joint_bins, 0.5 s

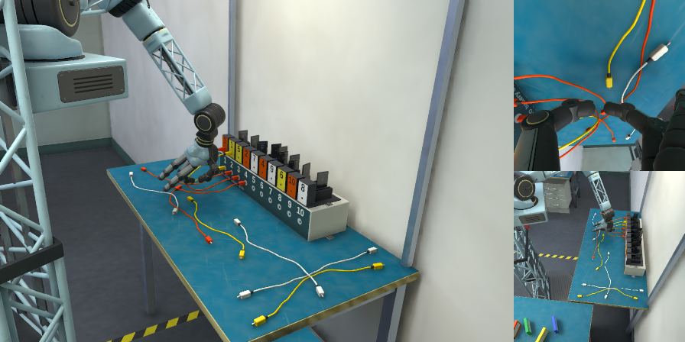R joints -39 83 -36 102 -69 -52 -51, 650 174 874, 8 33 -94, -92 38 6, 13, tips 0 -19 158, 30 125 157, 0 17 160, -30 124 157. Torso joints 844. Camera -370 -868 1493, 74 56 -37, 61 -79 4

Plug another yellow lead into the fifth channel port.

128 140 128 121 121 126 108 22 128 128 128 128 128 128 128 128 128 128 128 128 129
